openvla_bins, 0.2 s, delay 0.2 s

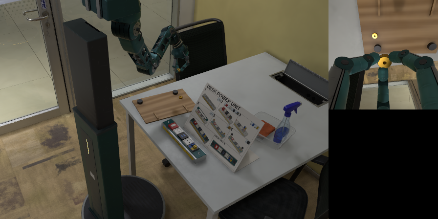R 88 -242 2045, -3 78 62, -99 -9 7, 19, tips 0 -16 152, 17 10 152, -16 9 152. Base. Camera 1323, 2 -78 -62

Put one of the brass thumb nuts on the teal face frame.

123 154 103 142 156 127 8 128 128 128 128 128 128 128 128 128 128 128 128
